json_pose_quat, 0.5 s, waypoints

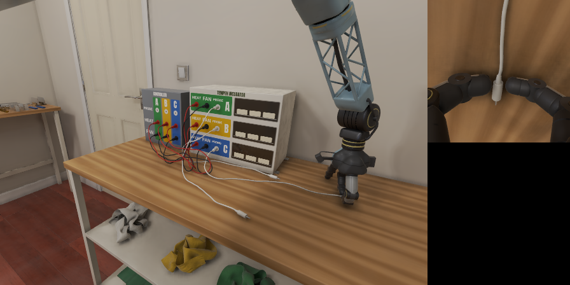R 790 -389 825, 1 -7 -100, 97 23 0, 16, tips 0 -21 158, 30 125 156, 0 19 160, -30 122 160. Camera 39 -326 1222, 81 49 -33, 53 -85 3
{"arm": {"position": [0.790, -0.389, 0.825], "rotation": [0.025, 0.620, 0.784, -0.023], "gripper": 0.016, "thumb": [0.000, -0.021, 0.158], "index": [0.030, 0.125, 0.156], "middle": [0.000, 0.019, 0.160], "ring": [-0.030, 0.122, 0.160]}}

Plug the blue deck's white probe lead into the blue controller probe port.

{"arm": {"position": [0.789, -0.387, 0.823], "rotation": [0.028, 0.606, 0.795, -0.026], "index": [0.030, 0.126, 0.156], "middle": [0.000, 0.019, 0.159], "ring": [-0.030, 0.125, 0.157]}}
